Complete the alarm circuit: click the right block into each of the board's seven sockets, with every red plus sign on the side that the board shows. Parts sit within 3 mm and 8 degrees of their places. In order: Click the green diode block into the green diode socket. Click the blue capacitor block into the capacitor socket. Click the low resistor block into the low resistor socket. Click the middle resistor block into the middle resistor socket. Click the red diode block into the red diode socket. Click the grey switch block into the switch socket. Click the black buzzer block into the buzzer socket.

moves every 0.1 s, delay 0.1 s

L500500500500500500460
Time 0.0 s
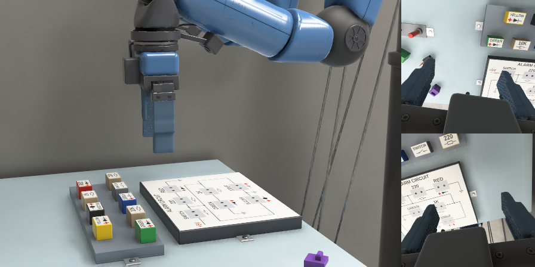C512 R472552562500600500478500598094e537518601 L481552465500600500478500598094e552515496

R501500502 L500501501500503500460
R502499506499500502500 L499502503500508500460
R505499515 L497505507500519500500
R509500526499500502500 L496508512500531500460
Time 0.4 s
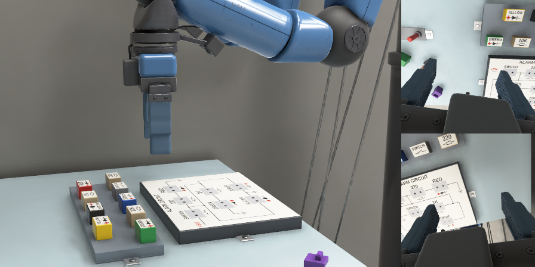C512 R473552564498600499478500598094e539518602 L481553466500600500487500599082e552515496

R511500534 L494511516500539500469
R513500539500500501500 L493513518500543500500
R513500539500500501500 L493515519500545500500
R512500535500500501500 L492515519500545500500
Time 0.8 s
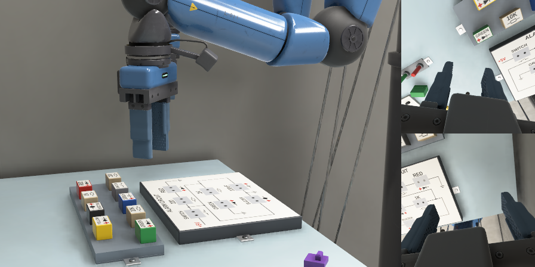C512 R478552579496600498478501598094e548520609 L478558473500600500546500589044e552515498

R509500526 L493514518500544500500
R505500516 L494512516501541500500
R502500508 L495509511501532500500
R501500502501500500500 L496505507500520501500
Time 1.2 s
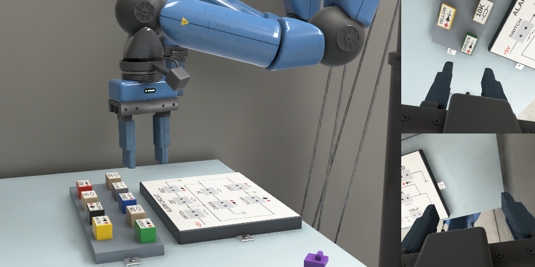C512 R481552589496600498478501598094e555520612 L475564481501600500590499544044e551515500

L498502503500510501500
hold
hold
hold
hold
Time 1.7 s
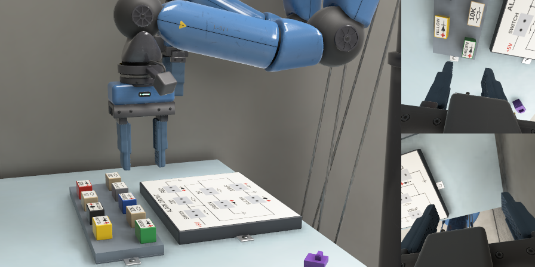C512 R481552589496600499478500598094e556520612 L474565482500600500595500531044e551515501

R500502500 L500502500
R500509500e500509500 L500509500e500509500
R500517500e500518500 L501517500e500518500
R500522500e501522500 L501523500e500522500
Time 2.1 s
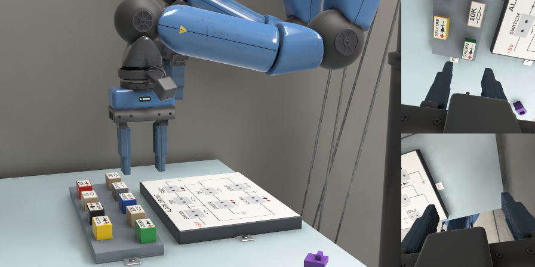C512 R481555589496600499478500598094e556522612 L474568482500600500595500531044e551517501

R500526500e502521501 L500526500e500521500
R500525500e502521501 L500524500e500521500
R500520500e500521500 L500520500e500521500
R500518500e500521500 L500519500e500521500
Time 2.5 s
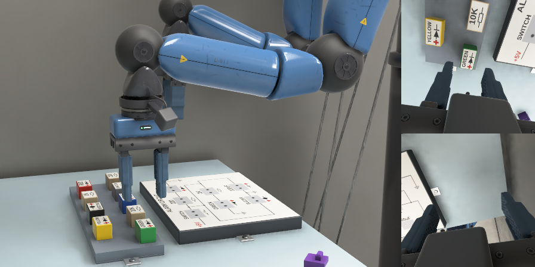C512 R481566589496600499478500598094e556531613 L474579482500600500595500531044e552526501

R500518500e500520500 L500519500e500520500
R500515500e499520500 L500515500e499520500
R500508500e498514500 L500507500e499514500
hold
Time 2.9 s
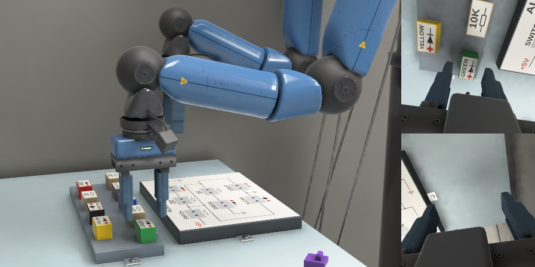C512 R481573589496600499478500598094e556540613 L474586482500600500595500531044e551535501

hold
hold
hold
L501506500
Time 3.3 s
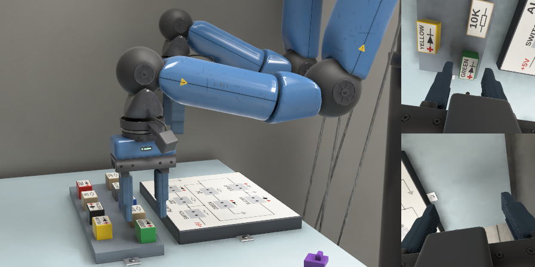C512 R481573589496600499478500598094e555542612 L474586482500600500595500531044e551537501

L501513500
L501516500
L501515500500500500487
L500512500
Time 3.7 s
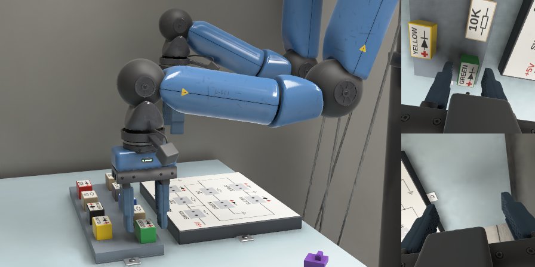C512 R481573589496600499478500598094e555542612 L474591482500600500595500531044e552537501

L500508500500500500460
L500504501500500500460
L500501500500500500467
L500500500
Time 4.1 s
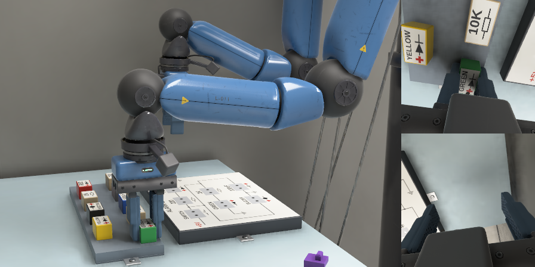C512 R481573589496600499478500598094e555542612 L474594482500600500595500531025e552537501

L500499500
L500495500
L500488500
L501480500
L501476501500497500500
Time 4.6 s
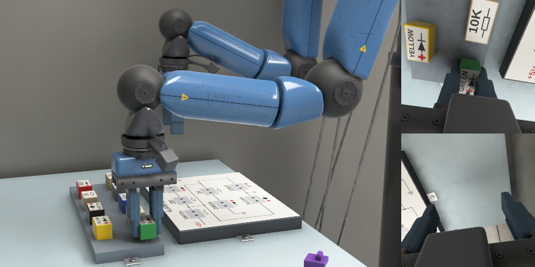C512 R481573589496600499478500598094e555542612 L474592482500600500595500531024e552537501

L504476505500487500500
L508479509500476500500
L513488514500465500500
L517495519500455500500
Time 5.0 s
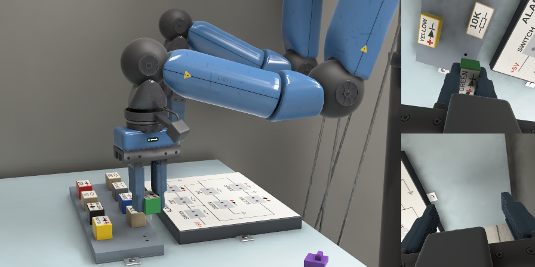C512 R481573589496600499478500598094e555542612 L476582484500600500587500549024e553537501

L519499521500450499500
L519499521500449499500
L519500521500449500500
L520500521500449500500
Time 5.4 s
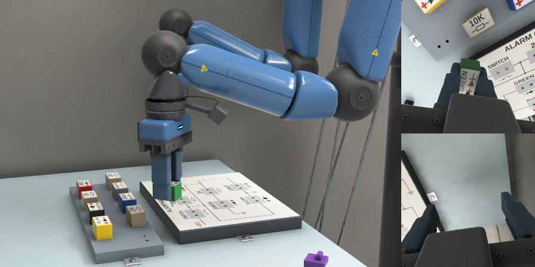C512 R481573589496600499478500598094e555542612 L484580493500600499533500595024e561540505

L520500521501449500500
L520500521501448500500
L520500521500448500500
L519500521500449500500
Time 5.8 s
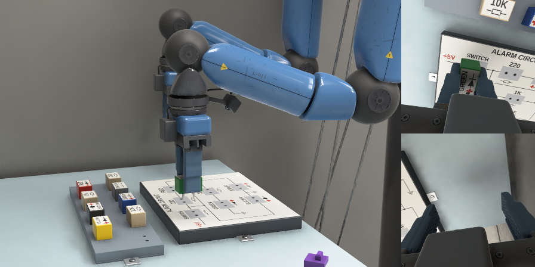C512 R481573589496600499478500598094e555542612 L493580502500600500456500590024e570541507

L519500521500449500500
L520501521501449500500
L519503520501449500500
L517506519500451500500
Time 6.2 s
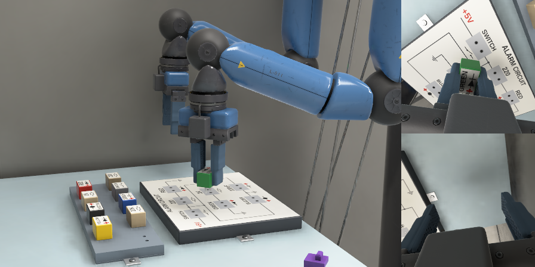C512 R481573589496600499478500598094e555542612 L501581511500600500406500534024e579542508

L514510515500460500500
L510513511501471500500
L505513506501484500500
L502510502500494500500
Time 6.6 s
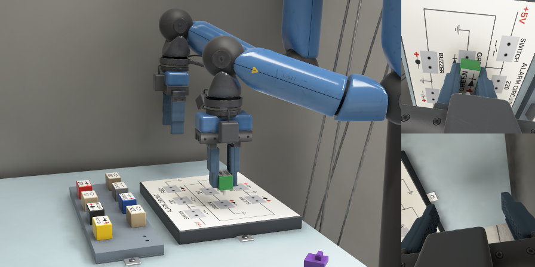C512 R481573589496600499478500598094e555542612 L508585518500600500403500474024e585541507

L500505500
hold
hold
hold
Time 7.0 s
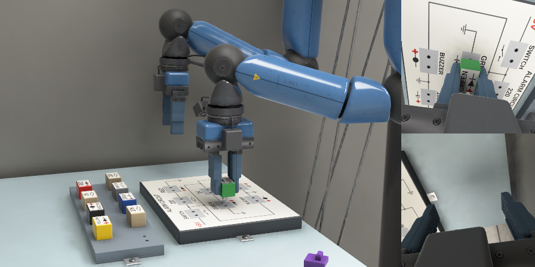C512 R481573589496600499478500598094e555542612 L508588519500600500405500469024e586541507

L499502500
L499504500
L499506500
L500508500
L500511500
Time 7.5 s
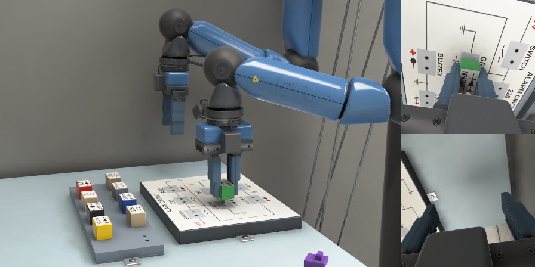C512 R481573589496600499478500598094e556542612 L508589519500600500405500469024e586541507

L500513500
L500515500
L500517500
L500515500
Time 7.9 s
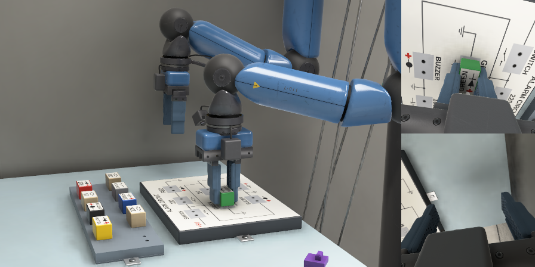C512 R482573589495600499478500598094e556541612 L507593519499600500405499469024e586541507

hold
L500510500
L501505500
L501501500
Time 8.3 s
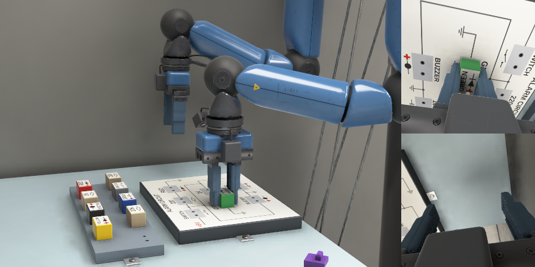C512 R482573589495600499478500598094e556542612 L507593519499600500405499469024e586541507

L500498500
hold
L500498500
hold
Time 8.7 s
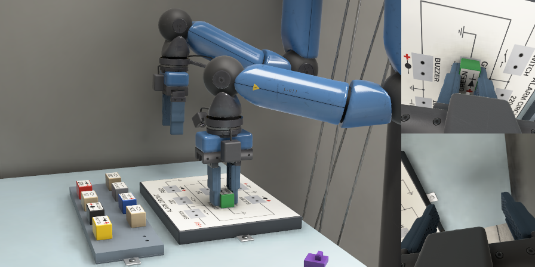C512 R481573589496600499478500598094e555542612 L507593519500600500405500469024e586542506

hold
L500498500500500500510
L500498500500500500508
hold
hold
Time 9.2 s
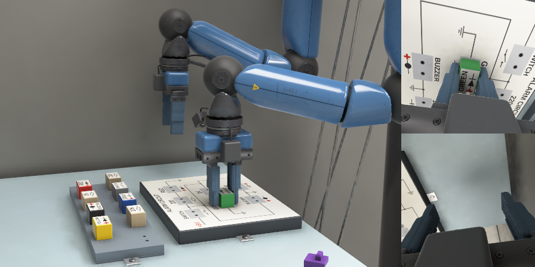C512 R481573589496600499478500598094e555542612 L507593519500600500405500469034e586541507

L501497500500500500511
L500492500
L499487500
L497483500
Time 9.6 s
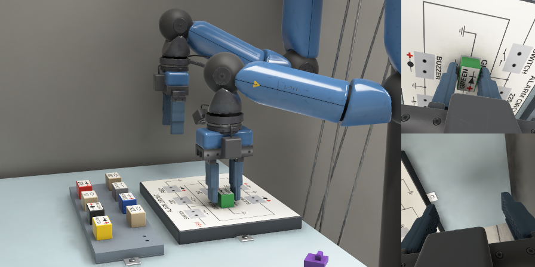C512 R481573589496600499478500598094e556542612 L507591519500600500405500469040e586541507

L489485499
L477491499
L464496498
L454498498
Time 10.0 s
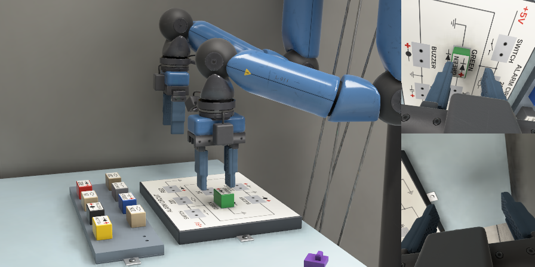C512 R481573589495600499478500598094e556542612 L502585518500600500405500469044e580542508

L447499497
L445500497
L449501497
L454502498
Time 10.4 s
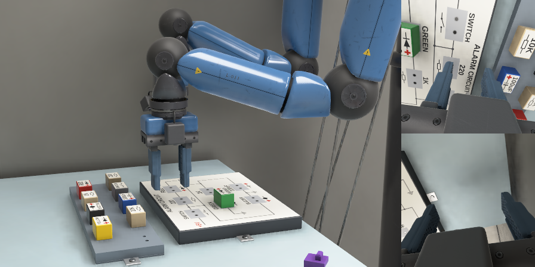C512 R481573589496600499478500598094e556542612 L480585517500600500405500469044e558539510

L464502498
L478503499
L490503500
L497501500
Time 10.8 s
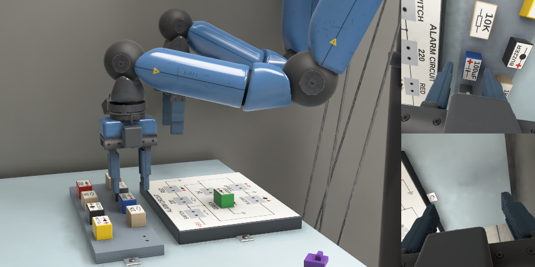C512 R481573589496600499478500598094e556542612 L464586516500600500405500469044e543534510

hold
hold
hold
L500505500
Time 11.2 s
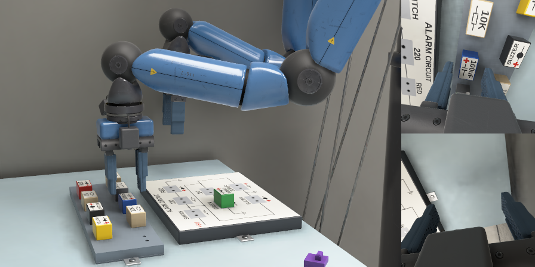C512 R481573589496600499478500598094e556542612 L463586516500600500405500469044e543534510

L501511500
L501515500
L501515500500500500487
L501512500
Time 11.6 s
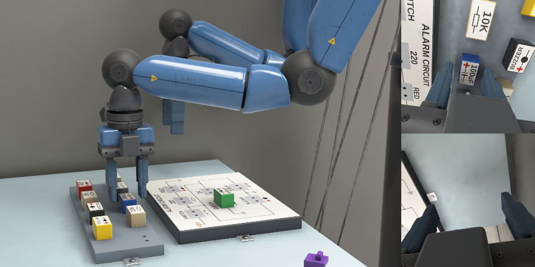C512 R481573589496600499478500598094e556542612 L463589516500600500405500469044e543534510

L500508500500500500460
L500504500500500500460
L500501500500500500460
L500500500500500500472
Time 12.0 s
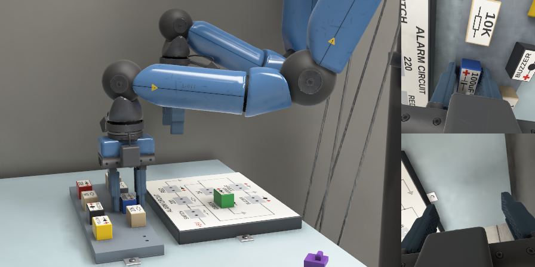C512 R481573589496600499478500598094e555542612 L463594516500600500405500469028e543534510

L500499500
L500494500
L500488500
L501481500500501500500
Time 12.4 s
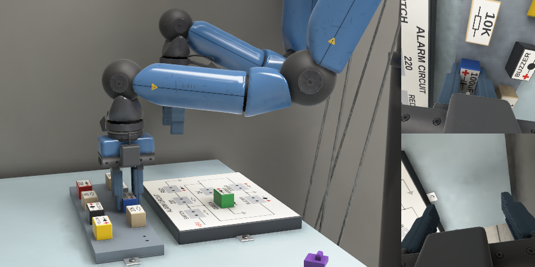C512 R481573589496600499478500598094e556542612 L463594516500600500405500469024e543534510

L502476501500503500500
L507475504500513500500
L513479507500524500500
L520487511500536500500
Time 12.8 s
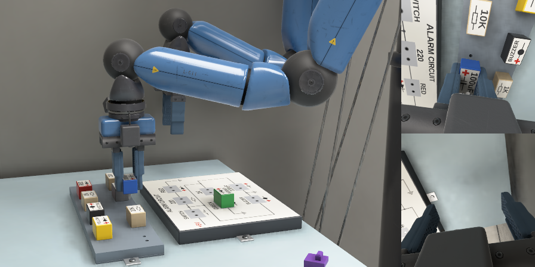C512 R481573589496600499478500598094e555542612 L465584517500600500403500478024e544534510

L526495514500545499500
L530499516500549499500
L531500517500551500500
L531500516501551500500
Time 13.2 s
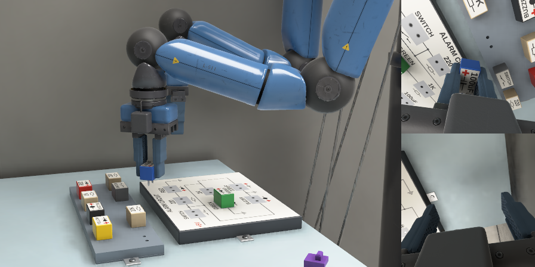C512 R481573589496600499478500598094e555542612 L475580523500600500409500541024e553537512

L531500516500551499500
L531500517500551499500
L531500517500551500500
L531500516501551500500
